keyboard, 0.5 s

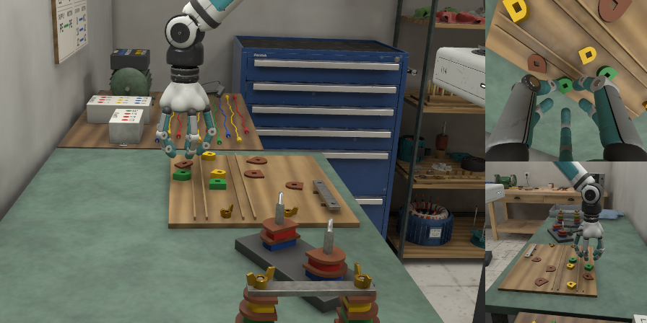R -112 371 1229, 0 100 -1, -20 -1 -98, 46, tips 0 -30 147, 29 -10 146, 18 26 147, -19 25 147, -30 -10 147. Base. Camera 451, 1 31 95, 100 -4 0

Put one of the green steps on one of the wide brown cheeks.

> f5 s1 x1
